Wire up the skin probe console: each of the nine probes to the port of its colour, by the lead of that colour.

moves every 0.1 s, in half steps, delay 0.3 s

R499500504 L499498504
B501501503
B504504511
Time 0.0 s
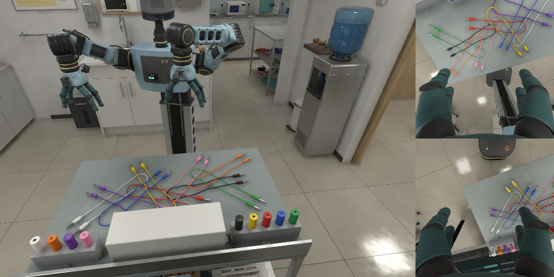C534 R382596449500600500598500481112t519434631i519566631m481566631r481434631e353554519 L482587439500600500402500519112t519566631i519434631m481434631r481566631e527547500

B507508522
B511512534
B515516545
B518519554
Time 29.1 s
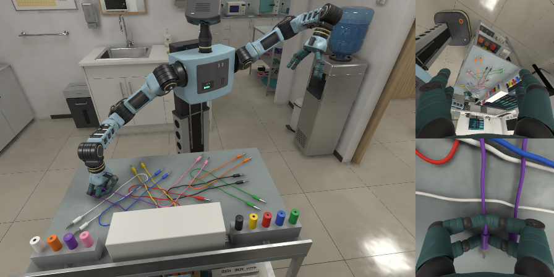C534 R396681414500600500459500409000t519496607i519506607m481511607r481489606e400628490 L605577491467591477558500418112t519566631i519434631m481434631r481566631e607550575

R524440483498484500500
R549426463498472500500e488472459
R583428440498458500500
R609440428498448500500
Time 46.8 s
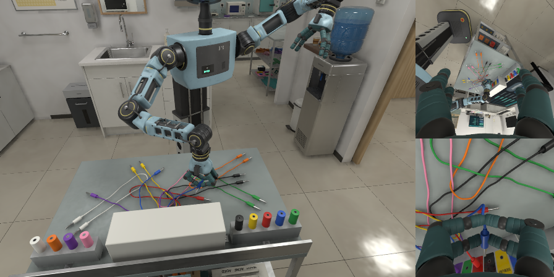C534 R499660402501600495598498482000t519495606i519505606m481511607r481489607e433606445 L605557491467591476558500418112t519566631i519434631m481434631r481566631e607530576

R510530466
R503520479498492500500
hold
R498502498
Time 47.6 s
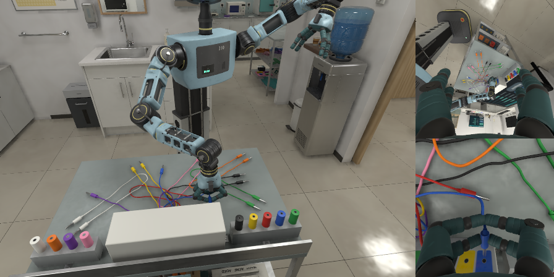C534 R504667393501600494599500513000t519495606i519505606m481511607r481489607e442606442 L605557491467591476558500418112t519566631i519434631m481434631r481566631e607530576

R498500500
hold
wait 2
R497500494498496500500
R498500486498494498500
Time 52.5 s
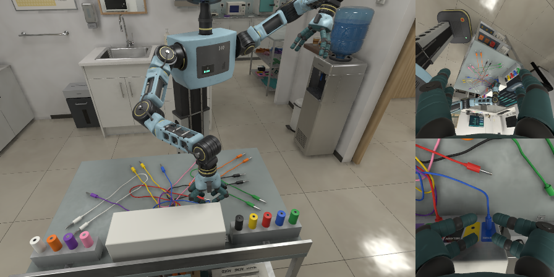C534 R501651381502600493600499508020t519482609i519518609m481518609r481481609e444600438 L605557491467591476558500418112t519566631i519434631m481434631r481566631e607530576

R355438490506528499500
R349452489504528499500
R345466489504528501500
R345476489504526501500
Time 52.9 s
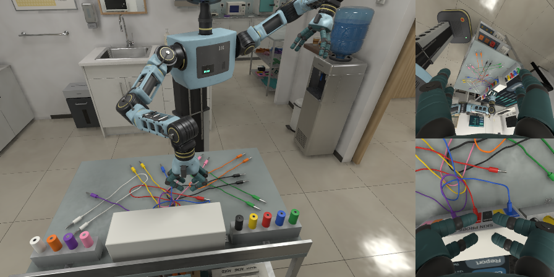C534 R480636380502600495600498492020t519482609i519518609m481518609r481482609e429593439 L605557491467591477558500418112t519566631i519434631m481434631r481566631e607530576

R345484489504524501500e428436532
R345492487502524500500
R343498487502526502500
R343502489502526502500
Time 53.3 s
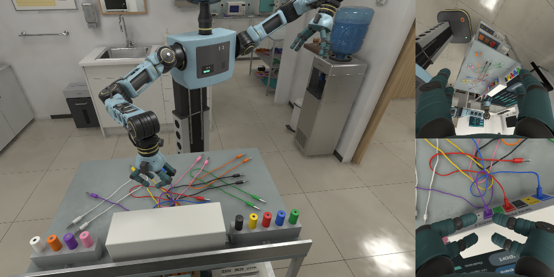C534 R457632378501600497598498478020t519482609i519518609m481518609r481482609e418587443 L605557491467591477558500418112t519566631i519434631m481434631r481566631e607530576

R345508489502524502500
R345512489500524502500
R347516489500526502500
R349520488500528502500
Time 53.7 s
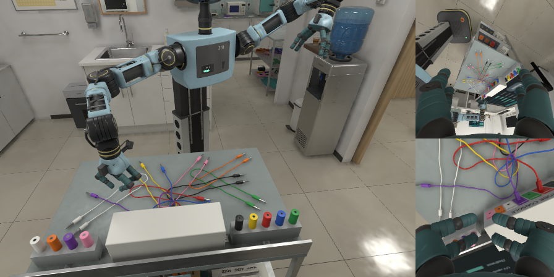C534 R431632375501600499593499464020t519482609i519518609m481518609r481482609e408575449 L605557491467591477558500418112t519566631i519434631m481434631r481566631e607530576

R361526491500528502500
R384532494502526502500
R427540500502520502500
R466542503503514504500
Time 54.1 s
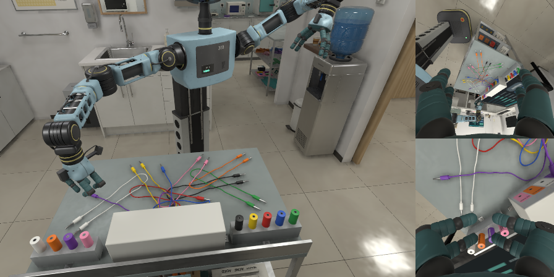C534 R402635372501600499586498448020t519482609i519518609m481518609r481482609e407575449 L605557491467591476558500418112t519566631i519434631m481434631r481566631e607530576

R492532503501506504500
R500516502
hold
hold
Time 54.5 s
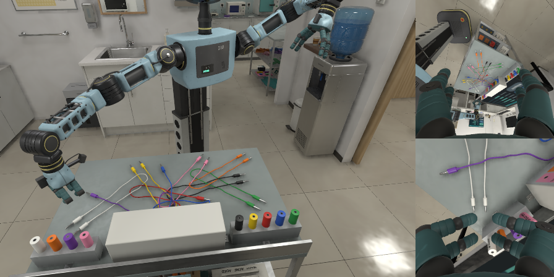C534 R392641372501600500580499440020t519482609i519518609m481518609r481482609e412580446 L605557491467591477558500418112t519566631i519434631m481434631r481566631e607530576

hold
hold
hold
hold
R503496506
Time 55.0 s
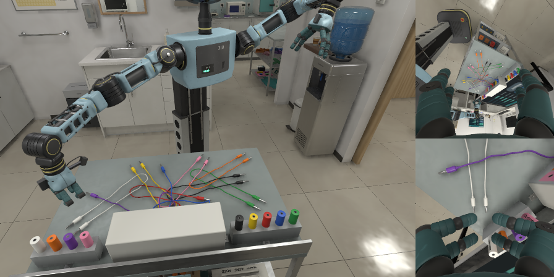C534 R392643372500600500580500440020t519482609i519518609m481518609r481482609e413581445 L605557491467591477558500418112t519566631i519434631m481434631r481566631e607530576

hold
hold
hold
hold
R501502504e502504498 L501504504e500506498
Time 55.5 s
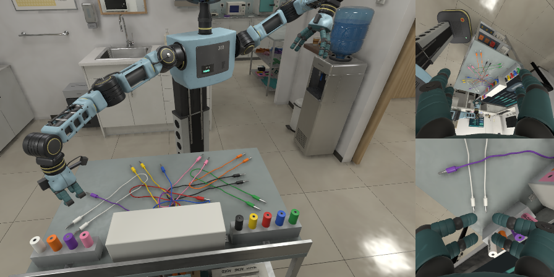C534 R392643372500600500580500440020t519482609i519518609m481518609r481482609e412581446 L605557491467591477558500418112t519566631i519434631m481434631r481566631e607530576

R501514504e502516498 L501516504e500518498
R501532504e502534498 L501534504e500534498
R501550504e502548498 L501550504e502548498
R501560504e504558497 L501562504e502556500
R501560504e504558497 L501562504e502558500
R501554504e502556498 L501558504e502556498
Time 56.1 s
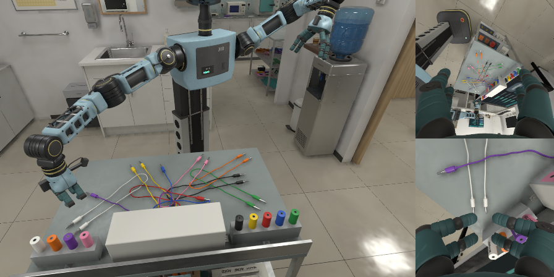C534 R392645372500600500580500440020t519482609i519518609m481518609r481482609e412583446 L605560491467591477558500418112t519566631i519434631m481434631r481566631e607532576

R501550504e502554500 L501552504e500554498
R501546504e500552500 L501548504e499550496
R501536504e498548500 L501538504e497546494
R501520504
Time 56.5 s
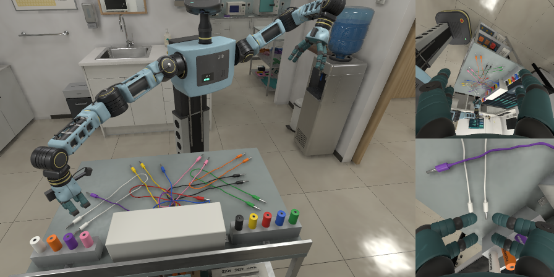C534 R392657372500600500580500440020t519482609i519518609m481518609r481482609e413595445 L605571491467591477558500418112t519566631i519434631m481434631r481566631e607544576

hold
hold
hold
hold
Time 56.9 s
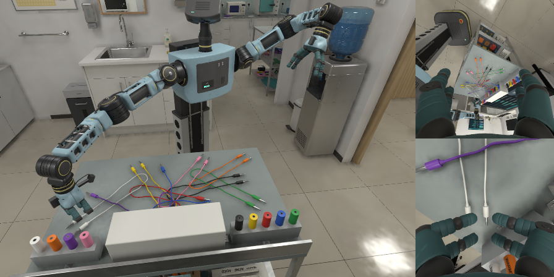C534 R392663372500600500580500440020t519482609i519518609m481518609r481482609e412601446 L605577491467591477558500418112t519566631i519434631m481434631r481566631e607550576

hold
R505518507
R510538511500498500500
R512560516500494500500
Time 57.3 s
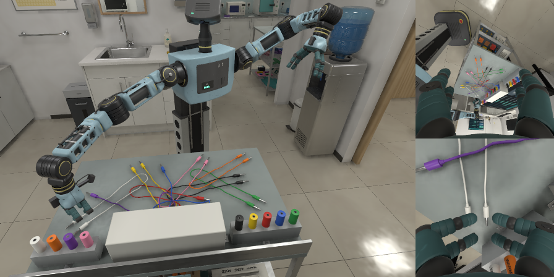C534 R392663372500600500580500440020t519482609i519518609m481518609r481482609e412600446 L605577491467591477558500418112t519566631i519434631m481434631r481566631e607550576

R515572518500494500500
R512570516500494500500
R508558511
R503542508
